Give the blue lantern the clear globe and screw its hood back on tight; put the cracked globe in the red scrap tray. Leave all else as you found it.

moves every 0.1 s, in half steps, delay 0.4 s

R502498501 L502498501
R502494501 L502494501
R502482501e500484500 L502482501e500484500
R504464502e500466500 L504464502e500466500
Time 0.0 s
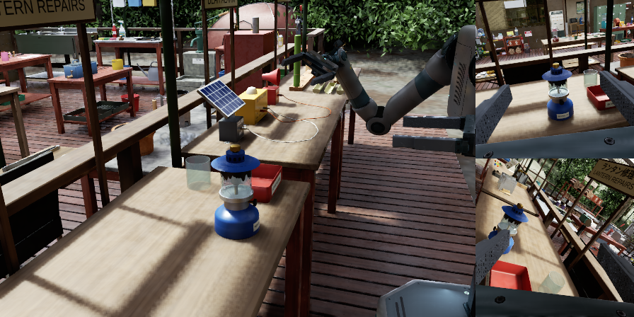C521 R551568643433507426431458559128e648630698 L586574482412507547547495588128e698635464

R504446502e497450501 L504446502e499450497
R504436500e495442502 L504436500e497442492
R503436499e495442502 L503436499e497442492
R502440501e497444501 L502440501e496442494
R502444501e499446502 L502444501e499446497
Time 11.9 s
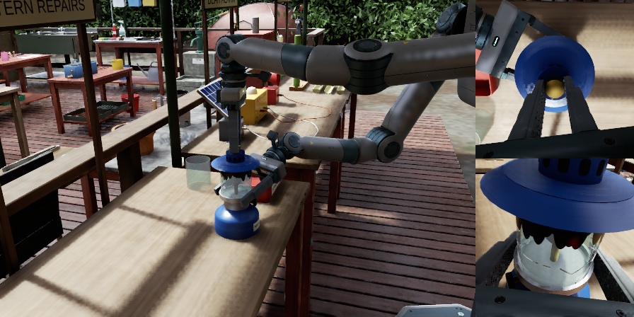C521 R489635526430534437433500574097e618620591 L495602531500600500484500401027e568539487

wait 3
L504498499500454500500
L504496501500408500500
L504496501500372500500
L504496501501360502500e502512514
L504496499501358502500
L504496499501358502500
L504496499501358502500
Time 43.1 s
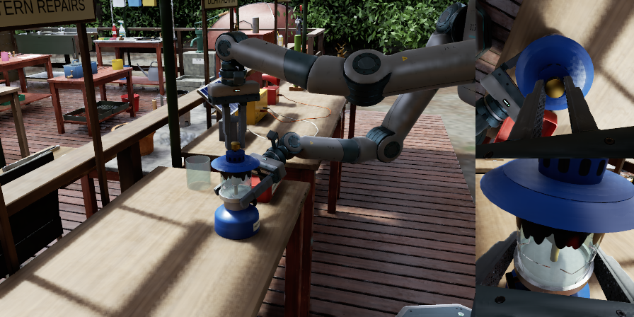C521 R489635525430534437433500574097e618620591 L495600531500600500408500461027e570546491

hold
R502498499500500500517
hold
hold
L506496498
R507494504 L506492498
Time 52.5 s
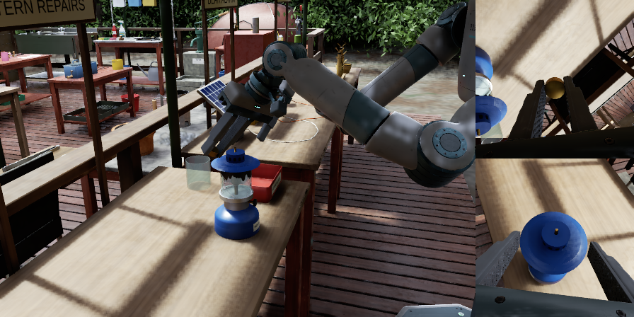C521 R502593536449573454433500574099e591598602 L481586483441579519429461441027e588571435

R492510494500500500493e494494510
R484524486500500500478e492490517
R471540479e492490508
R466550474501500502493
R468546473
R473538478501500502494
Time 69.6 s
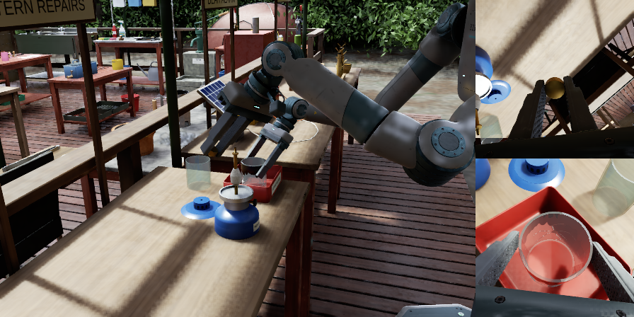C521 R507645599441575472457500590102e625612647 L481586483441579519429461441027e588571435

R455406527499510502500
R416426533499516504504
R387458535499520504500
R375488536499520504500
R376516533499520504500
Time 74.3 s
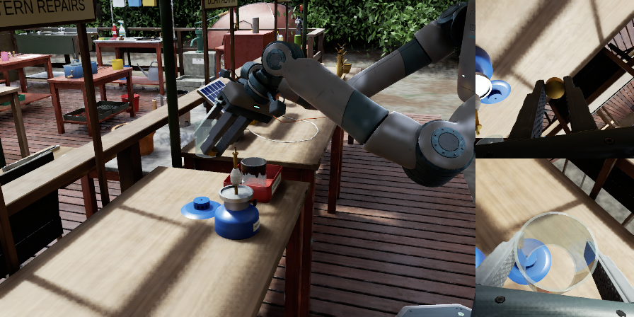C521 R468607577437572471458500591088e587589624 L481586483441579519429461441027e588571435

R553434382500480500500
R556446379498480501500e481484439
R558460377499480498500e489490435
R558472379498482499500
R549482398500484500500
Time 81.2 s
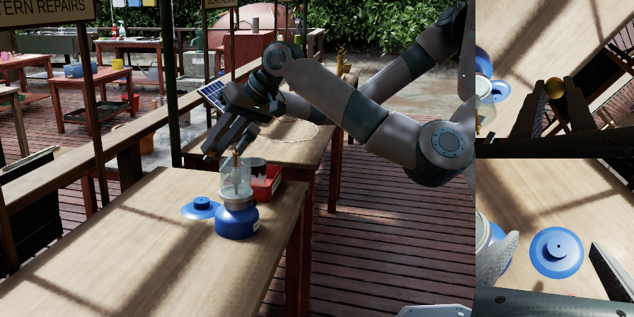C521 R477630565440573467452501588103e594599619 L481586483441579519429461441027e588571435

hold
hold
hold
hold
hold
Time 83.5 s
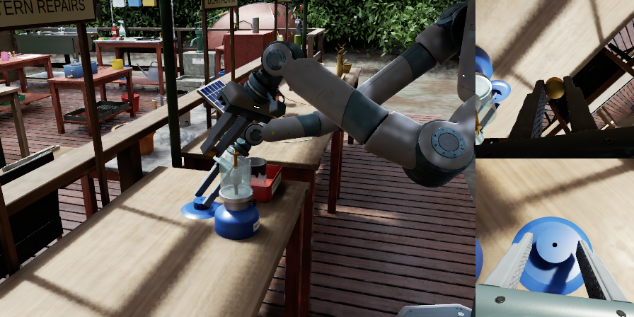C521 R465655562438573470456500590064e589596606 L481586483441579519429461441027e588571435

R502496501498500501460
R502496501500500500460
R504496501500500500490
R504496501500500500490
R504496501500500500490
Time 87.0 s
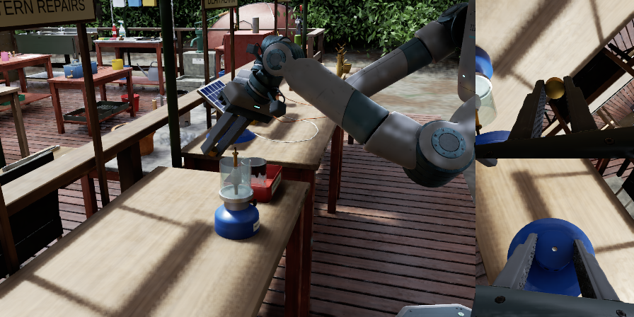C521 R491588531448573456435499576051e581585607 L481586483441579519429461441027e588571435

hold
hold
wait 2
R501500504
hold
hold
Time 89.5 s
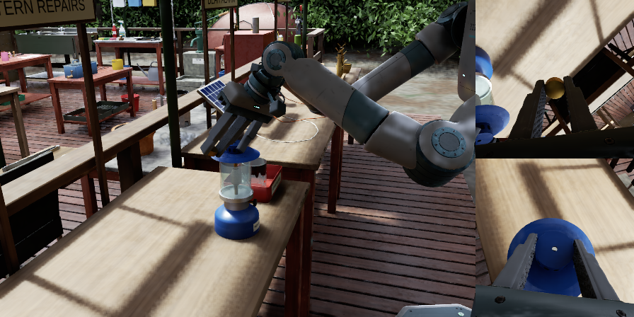C521 R492599528449573455433499575051e586592605 L481586483441579519429461441027e588571435

R502510501
R502510501
R502510501
R502510501
R502510501
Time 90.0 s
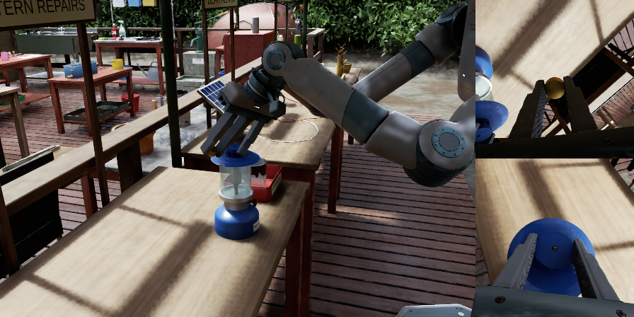C521 R492602529449573455433499575051e587593605 L481586483441579519429461441027e588571435

R502508501
R502506501
hold
hold
R502502501500500500517
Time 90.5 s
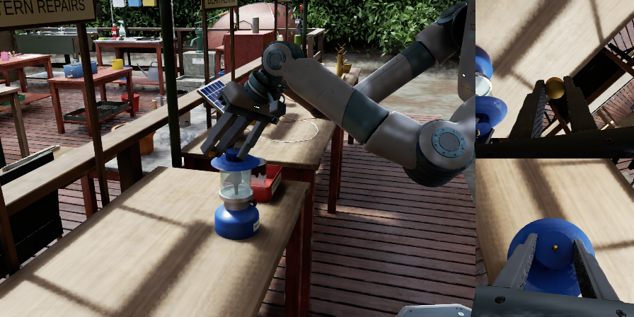C521 R492605528449573455433499575051e588594606 L481586483441579519429461441027e588571435

hold
hold
hold
R505494505500500500512
R513482511
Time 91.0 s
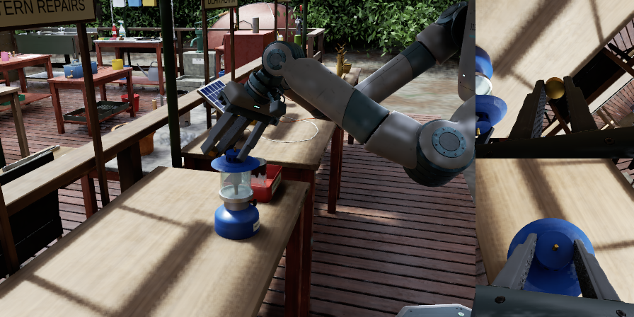C521 R492606528448573455433499575066e588594606 L481586483441579519429461441027e588571435

R525468522498500501527
R543454538497500503500e512512530
R559452550493500506512e527528547
R562486554485500514500e562558560
R557530551479500522506e597586567
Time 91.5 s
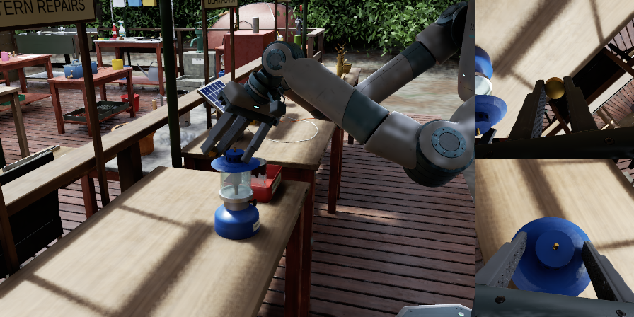C521 R493606529448573455433499575080e588595606 L481586483441579519429461441027e588571435

R549572543474498528500
R540590535471498531500
R532598527470500533500
R527598522471500531500
R519582516476502525500
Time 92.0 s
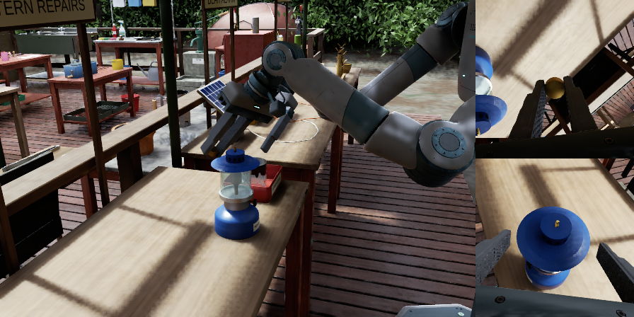C521 R503601538443566450434500575126e597603616 L481586483441579519429461441027e588571435

R511560511482502519500
R506534507
R503516503495500505500
R502502501499500502500
hold
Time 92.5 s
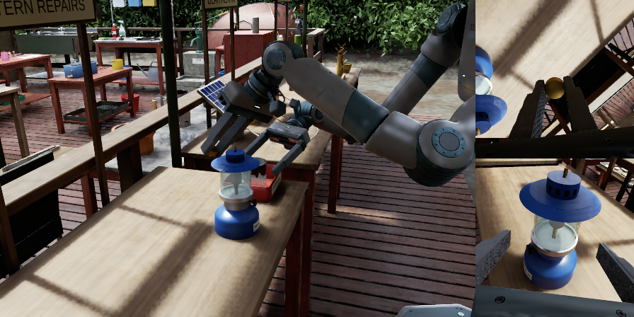C521 R509621544432541439433501574126e624621626 L481586483441579519429461441027e588571435

hold
hold
hold
R501498498
hold
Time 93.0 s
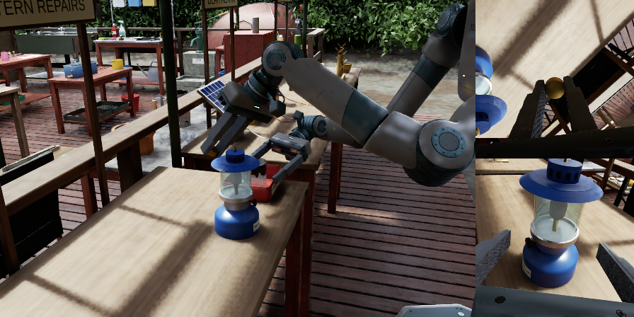C521 R510625544430534437434500575126e629622627 L481586483441579519429461441027e588571436

hold
R504496499
hold
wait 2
R487504489 L510498520498500492500
R470512475 L515500541495500483500
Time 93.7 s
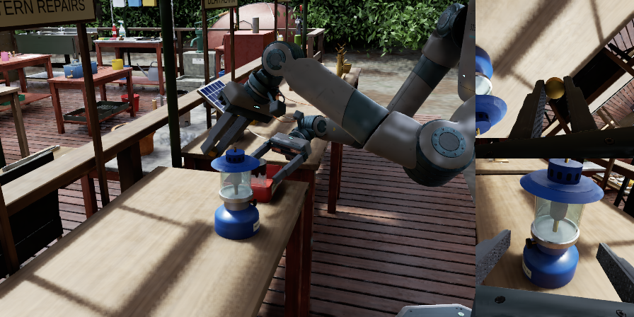C521 R510625544430534437434500575126e629623627 L481586483441579519429461441027e588571435

R451522457 L521502571490500472500
R440528446500500500494 L526504588488500464500
R432530442 L531504599485500459500
R435528443501500502489 L534502603485500459500
R447524450 L536500602485500459500
R458518462501500502484 L536502602487500458500
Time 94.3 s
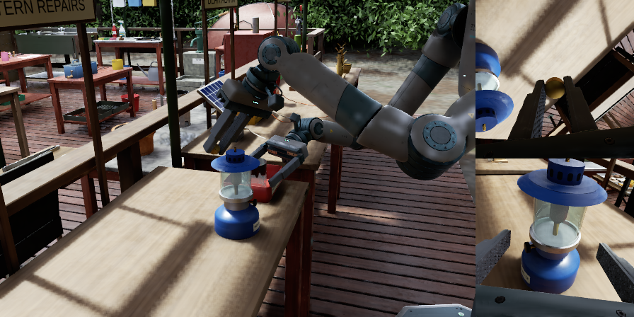C521 R506627540430534437433500575126e626622623 L482586489448584517426466442027e584568440

R469514469500500500500 L536506602487500460500
R473512476 L536512602488500462500
R483506484 L532524595489500468500
L527534584491500475500
L521538556494500485500
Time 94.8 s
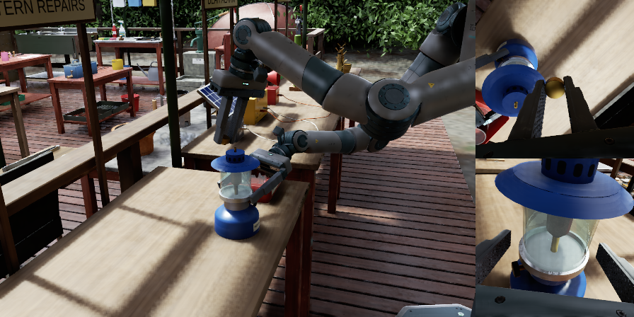C521 R492633529430534437433500574111e615618612 L488588510476597508418484445027e573555464

L515534533496500493500
L509524512
L505512503
hold
R502498499500500500460
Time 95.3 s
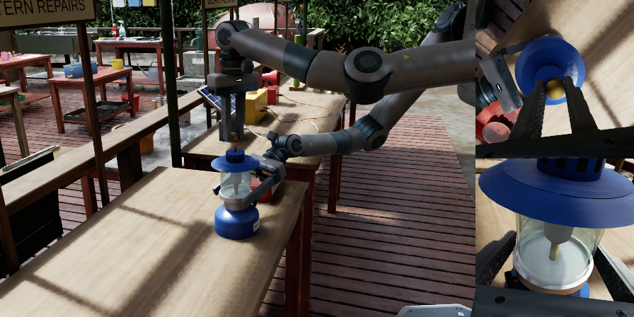C521 R489635526430534437433500574110e611616609 L494594529499600500416499446027e569544490

R502496499500500500460
R502496499500500500460
R502496499500500500490
R502496499500500500490
R502496499500500500490
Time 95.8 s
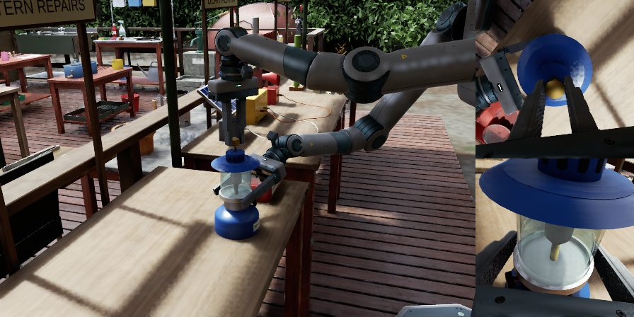C521 R489635525430534437433500574097e611616609 L494597531500600500416500446027e569545492

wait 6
L507498496
hold
hold
hold
L504496499
hold
hold
L504500499
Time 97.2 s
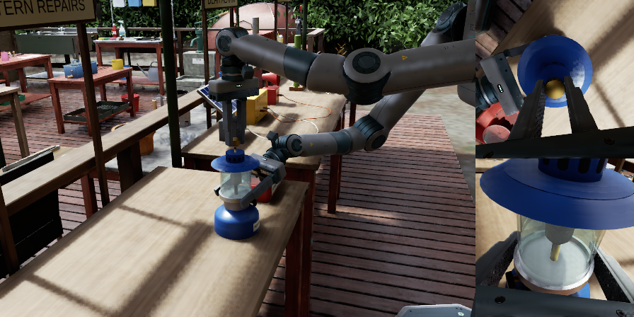C521 R489635526430534437433500574097e611616609 L495597530500600500416500446027e569545491

L504504499
L504508499
L504508499
L504508499
L504508499
L504512499
L504510499
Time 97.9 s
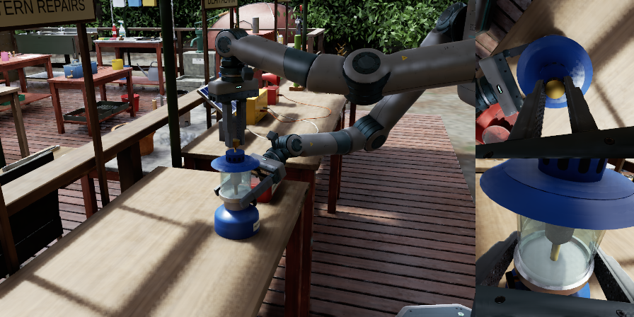C521 R489635526430534437433500574097e611616609 L495598530500600500416500446027e569545491

L504508499
hold
hold
L503502497500546500500
L503502497500592500500
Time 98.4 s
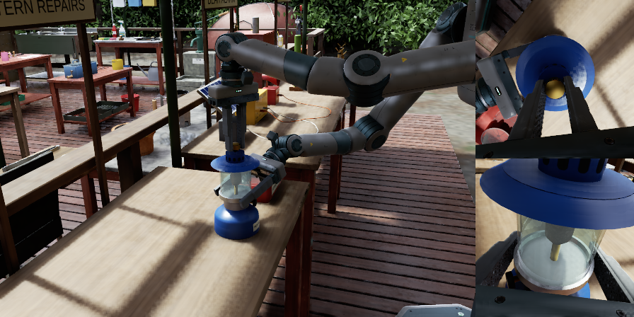C521 R489635526430534437433500574097e611616609 L495601530500600500416500446027e570547492

L503502497500628500500
L503502497500640500500
L504502499500642500500
L504502499500644500500
L504502499500644500500e500492506
L506502498500644500500
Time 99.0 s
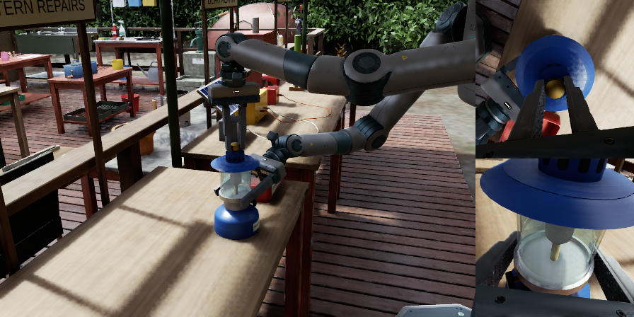C521 R489635526430534437433500574097e611616609 L495601530500600500401500483027e569546491

L506502498500644500500
L505502496500644500500
L505502496500644500500
L505502496500644500500
L505502496500644500500
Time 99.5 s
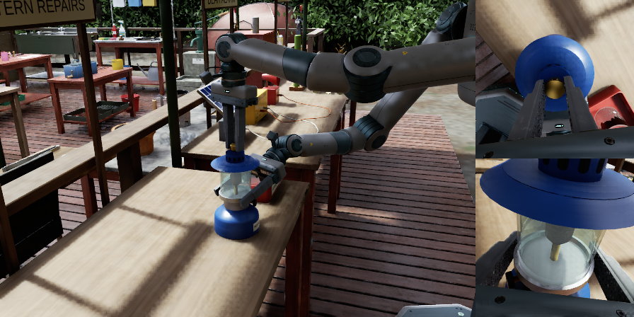C521 R489635526430534437433500574097e611616609 L494601530500600500436500577027e569544489

L505502496500644500500
L505502496500644500500
L505502496498644501500
L505502496498642501500e497496513
L505502496498642501500
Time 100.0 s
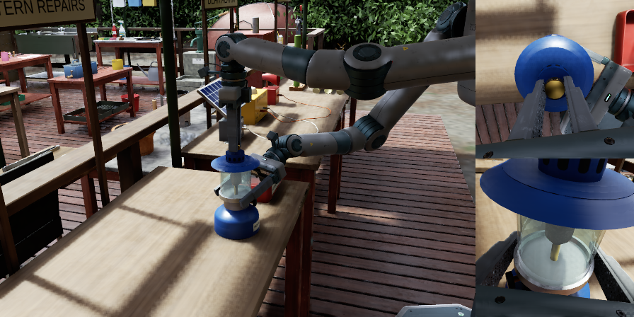C521 R489635526430534437433500574097e611616609 L494601531500600500535500594027e569542488

L505502495498644501500
L505502495500644500500
L503502495500644500500
L503502495498644501500
L503502495498644501500
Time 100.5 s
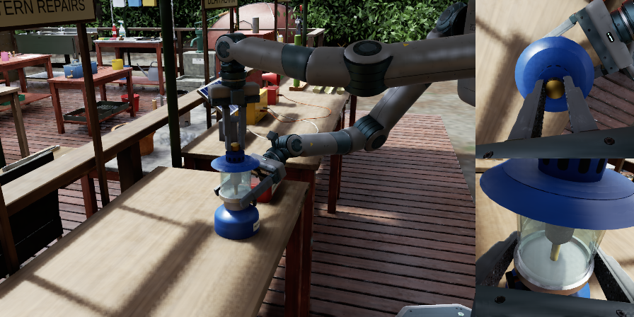C521 R489635525430534437433500574097e611616609 L495601531500600500598500517027e568540487

L503502495500644500500
L503502495500644500500
L503502497500636500500
L503502497500596500500
L503502497500552500500
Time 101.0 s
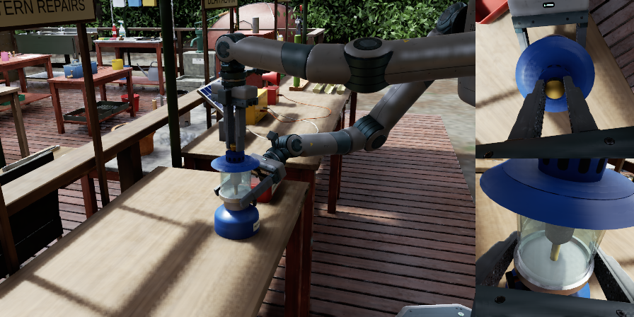C521 R489635525430534437433500574097e611616609 L495601531500600500564500423027e568538487

hold
hold
hold
hold
L504498499
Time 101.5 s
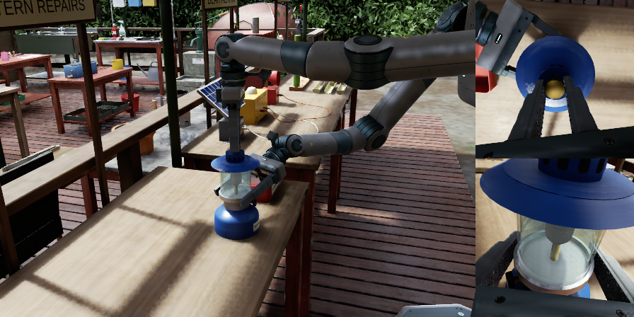C521 R489635525430534437433500574097e611616609 L495601530501600500487500401027e568537486

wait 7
L504498499500500500510
hold
hold
hold
L506498498500490500500
L504498499501450502500
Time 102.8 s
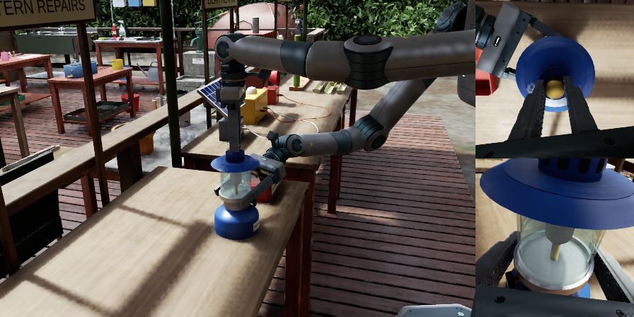C521 R489635525430534437433500574097e611616609 L495601530501600500485500401035e568537486

L503500497501406502500
L503500497501374502500
L504500499500362500500
L504498501500358500500
L504498501500358500500
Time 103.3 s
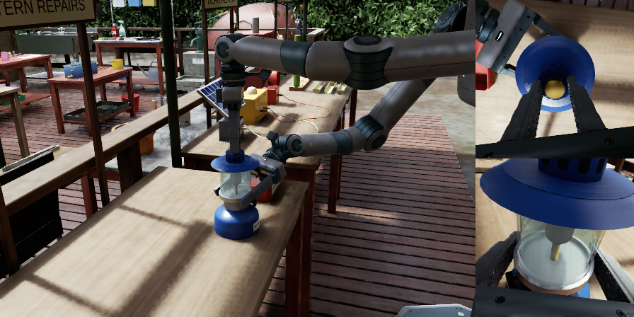C521 R489635525430534437433500574097e611616609 L495601530500600500500500400037e568537486

L506498500500358500500
L506498498500358500500
L506498498500358500500
L504496499500356500500e504512515
L504496499500356500500
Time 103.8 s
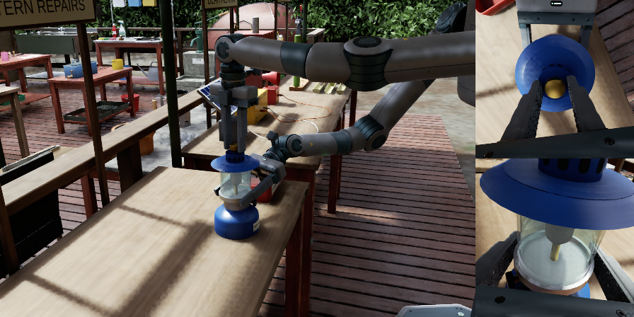C521 R489635525430534437433500574097e611616609 L494601530500600500585500447037e568537487

L504498499500358500500
L504496499499358502500
L506496498499358502500
L506498498500358500500
L506498498500358500500
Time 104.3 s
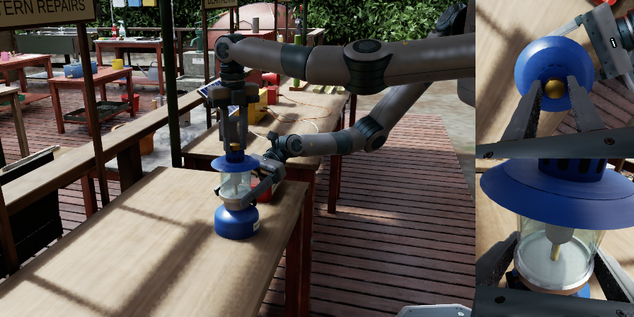C521 R489635525430534437433500574097e611616609 L495601530501600500588499547037e568539487

L504498499500358500500
L504498499500358500500
L504496499500358500500
L504496499500356500500e505510519
L504496499498356501500
